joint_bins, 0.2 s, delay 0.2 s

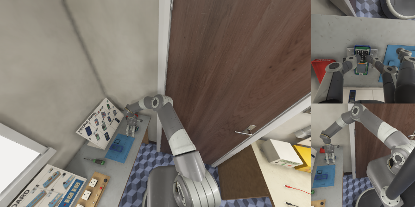R joints -11 76 35 71 -64 56 -119, 616 345 56, 0 0 -100, -95 30 0, 12, tips 0 -19 176, 30 100 173, 0 17 178, -30 100 173. Torso joints 909. Base. Camera 21 153 1000, 70 -3 -71, -5 -100 0

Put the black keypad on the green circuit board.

128 128 128 128 128 128 128 27 128 126 128 128 133 124 128 131 128 128 133 124 128 128 128 128
